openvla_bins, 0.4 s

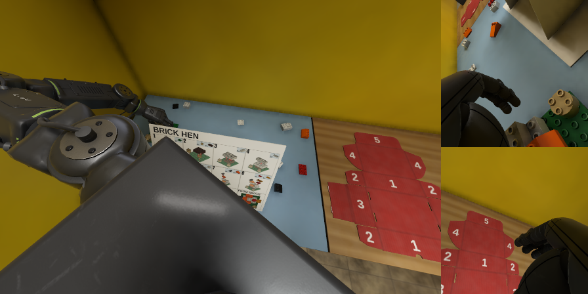R 519 80 213, 0 48 88, 65 -67 37, 81, tips 13 -10 103, 18 89 104, 3 90 105, -11 90 102, -24 88 86. L -267 -96 707, 1 35 94, -99 -14 6, 60, tips 11 -2 104, 20 -75 105, 6 -75 105, -9 -35 55, -18 -34 49. Base. Head 40 61. Camera 1488, 0 -48 -88

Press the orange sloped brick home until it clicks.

128 127 128 128 128 128 255 128 128 128 128 128 128 128 128 128 128 128 128 128 128 128 126 116 99 128 128 128 179 128 126 128 128 128 128 128 128 128 128 129 129 128 129 129 128 128 128 128 128
